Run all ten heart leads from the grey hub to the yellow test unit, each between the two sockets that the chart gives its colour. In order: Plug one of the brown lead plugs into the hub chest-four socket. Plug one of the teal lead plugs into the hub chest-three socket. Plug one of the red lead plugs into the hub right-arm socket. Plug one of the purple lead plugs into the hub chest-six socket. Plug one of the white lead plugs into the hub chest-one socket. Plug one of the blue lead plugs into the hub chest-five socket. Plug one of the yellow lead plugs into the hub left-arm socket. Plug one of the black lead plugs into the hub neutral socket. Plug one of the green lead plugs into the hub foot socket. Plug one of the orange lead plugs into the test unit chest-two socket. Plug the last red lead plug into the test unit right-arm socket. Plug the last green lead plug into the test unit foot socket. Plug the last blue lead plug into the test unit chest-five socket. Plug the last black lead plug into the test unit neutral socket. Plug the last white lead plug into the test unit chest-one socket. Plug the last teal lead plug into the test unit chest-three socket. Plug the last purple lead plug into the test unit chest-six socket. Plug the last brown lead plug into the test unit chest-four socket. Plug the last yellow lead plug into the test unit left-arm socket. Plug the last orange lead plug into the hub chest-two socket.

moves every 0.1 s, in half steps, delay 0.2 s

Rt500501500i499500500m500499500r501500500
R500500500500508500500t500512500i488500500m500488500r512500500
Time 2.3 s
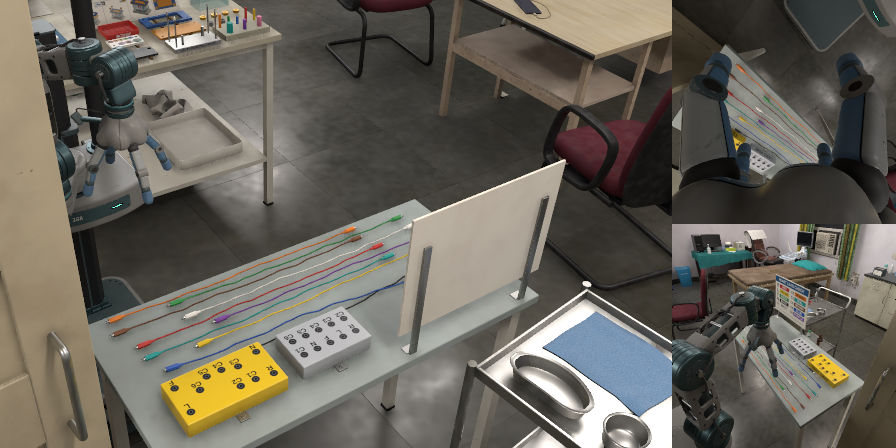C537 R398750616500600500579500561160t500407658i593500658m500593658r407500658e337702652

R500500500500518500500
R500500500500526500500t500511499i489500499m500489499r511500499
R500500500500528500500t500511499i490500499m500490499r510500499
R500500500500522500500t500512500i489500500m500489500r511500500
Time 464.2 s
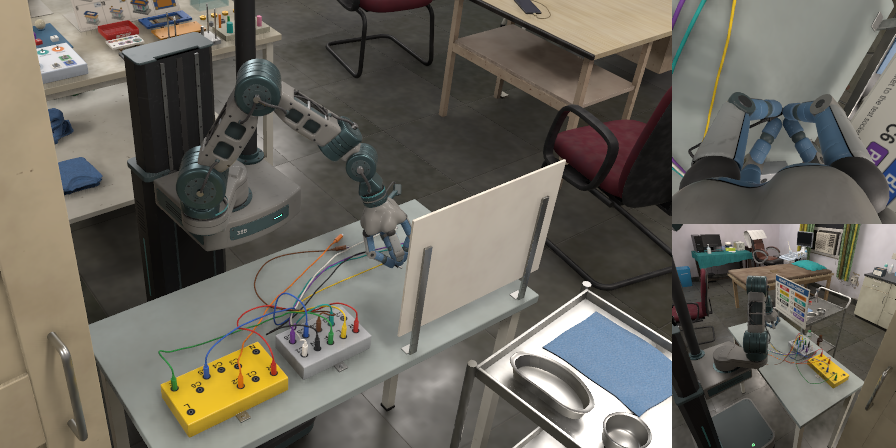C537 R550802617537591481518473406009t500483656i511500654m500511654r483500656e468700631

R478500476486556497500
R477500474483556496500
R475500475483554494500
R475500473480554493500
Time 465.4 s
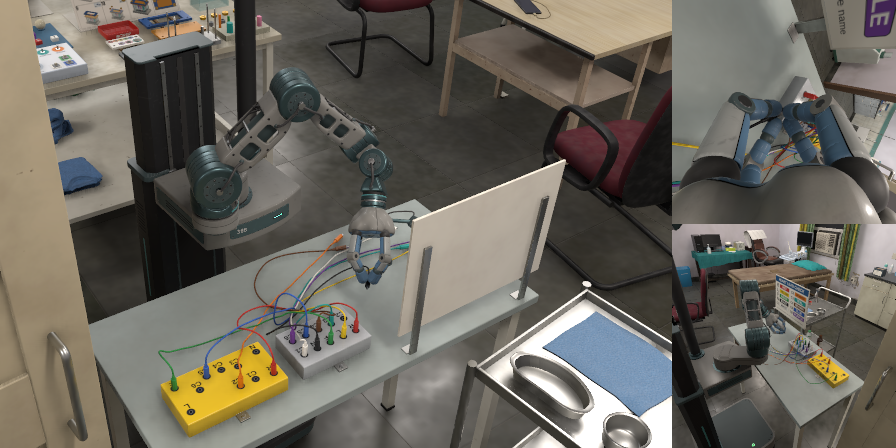C537 R532801598494570428421453461009t500483656i511500654m500511654r483500656e488711645

R456534463499508509500t500501499i502500501m500502501r502500499e498522484
R477530485t500501500i503500502m500503502r501500500
R492520497501500502500r502500499
R503510501t500501500
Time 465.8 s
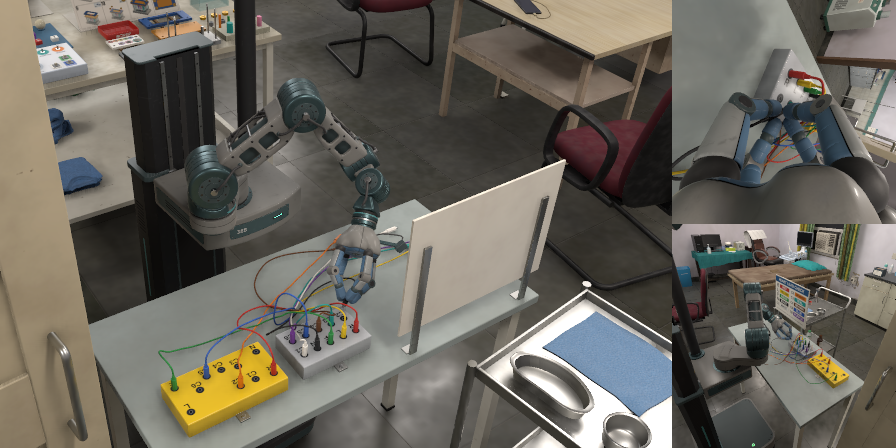C537 R520805587479564426419447477010t500483657i512500654m500512654r482500656e490716641

Rt500502499m500499500r504500499
hold
hold
Ri499500500
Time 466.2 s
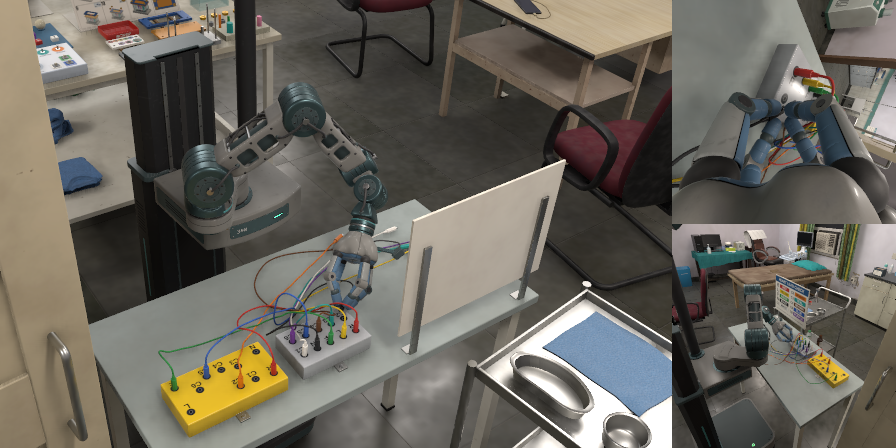C537 R519808586478564427419446477013t500482657i514500656m500514656r482500657e491718641

Rt500501500i502500500m500503501r501500499
Rt500498500i506500501m500507502r498500500
Rt500496501i508500502m500509502r496500501
Rt500496501i507500502r496500501
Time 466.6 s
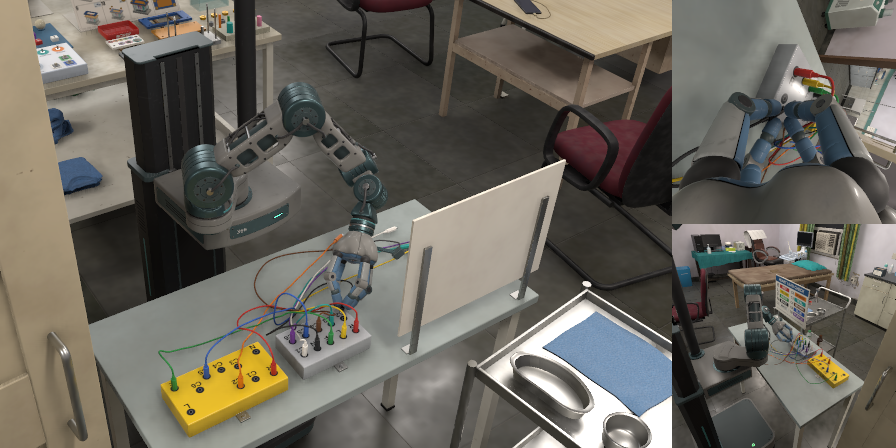C537 R519808586478564427419446476012t500482657i514500656m500513655r482500657e491717641

Rt500496501m500504501r496500501
R500502500t500498500r495500501
R500508504i501500500m500501500
R501516508t500506500i495500500m500495500r502500501
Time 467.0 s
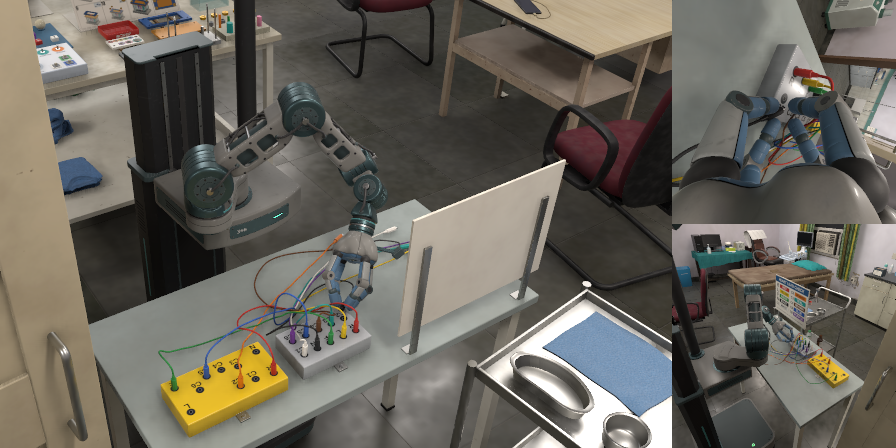C537 R519808586478564427419446476025t500478658i522500658m500522657r480500657e491717641

R504518509t500503500
R507518508t500500499i494500500m500495500r494500503
R504516505i494500500m500495500
Ri494500500m500495500
